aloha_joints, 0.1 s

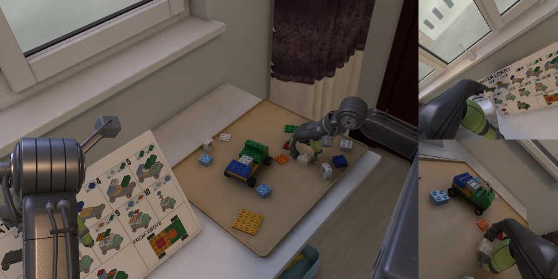R joints -19 38 21 125 38 -74 11, 360 -384 23, 0 1 -100, 100 -6 0, 40, tips 15 19 125, 23 73 126, 6 75 126, -10 40 66, -21 39 60. L joints 95 48 -59 97 70 -98 42, 532 248 366, 0 0 -100, -100 0 0, 96, tips 15 12 123, 21 -106 124, 4 -106 125, -13 -107 122, -28 -104 102. Torso joints 372. Base. Camera 116 385 835, 45 -59 -67, -84 -53 -9
[1.654, 0.840, -1.038, 1.694, 1.219, -1.703, 0.732, 1.00, 0.015, 0.012, 0.123, 0.021, -0.106, 0.124, 0.004, -0.106, 0.125, -0.013, -0.107, 0.122, -0.028, -0.104, 0.102, -0.337, 0.661, 0.359, 2.189, 0.664, -1.292, 0.192, 0.42, 0.015, 0.019, 0.125, 0.023, 0.073, 0.126, 0.006, 0.075, 0.126, -0.010, 0.040, 0.066, -0.021, 0.039, 0.060, 0.372, 0.000, 0.000, 0.000]

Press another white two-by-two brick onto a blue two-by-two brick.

[1.654, 0.840, -1.038, 1.694, 1.219, -1.703, 0.732, 1.00, 0.015, 0.012, 0.123, 0.021, -0.106, 0.124, 0.004, -0.106, 0.125, -0.013, -0.107, 0.122, -0.028, -0.104, 0.102, -0.336, 0.661, 0.359, 2.189, 0.664, -1.292, 0.192, 0.32, 0.015, 0.025, 0.125, 0.023, 0.066, 0.126, 0.006, 0.069, 0.126, -0.009, 0.040, 0.066, -0.021, 0.039, 0.059, 0.372, 0.000, 0.000, 0.000]
